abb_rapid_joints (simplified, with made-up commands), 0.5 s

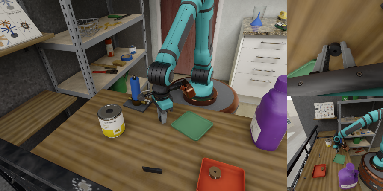R joints 13 11 111 0 58 -142, 694 -147 13, 0 0 -100, -77 -64 0, 25. Camera 1254 -1 542, -76 -31 -57, -31 95 -9
MoveAbsJ [13.0,11.0,110.8,-0.1,58.1,-142.4], v10, fine, tool0;
g_MoveTo 25.1;

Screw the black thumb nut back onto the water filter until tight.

MoveAbsJ [13.4,8.0,106.3,-0.1,65.6,-142.8], v100, fine, tool0;
g_MoveTo 19.2;
